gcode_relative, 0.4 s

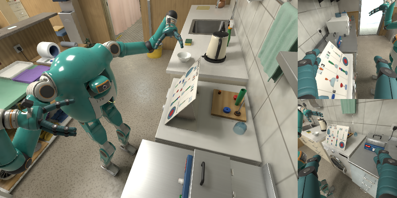R 330 -278 372, 54 76 -37, 80 -60 -6, 126, tips 0 -75 146, 12 74 147, -12 74 147. L 402 341 389, 37 -85 -39, -93 -34 -14, 126, tips 0 75 145, 12 -74 147, -12 -74 147. Base. Camera 783 -400 777, -43 57 -70, 83 55 -7

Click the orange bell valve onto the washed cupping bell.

M100 (base) 16.7 54.4 -4.2
